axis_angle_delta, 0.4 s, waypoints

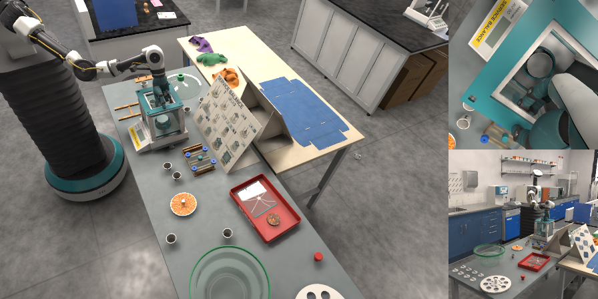R 376 -707 242, -15 -83 -54, 7 53 -84, 7, tips 16 37 123, 23 60 125, 6 60 124, -10 43 56, -22 41 51. Base. Camera -32 -1622 1123, 42 49 -76, 80 -60 6

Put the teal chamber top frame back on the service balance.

position: 0.0 0.0 -1.1; rotation: -1.00 0.05 0.08 2.3; gripper: 0.0; thumb: 0.1 0.9 -0.3; index: -0.1 -0.9 -0.3; middle: -0.1 -1.0 -0.5; ring: 0.0 0.0 0.0; little: 0.0 0.0 0.1
base: 0.0 0.0 0.0
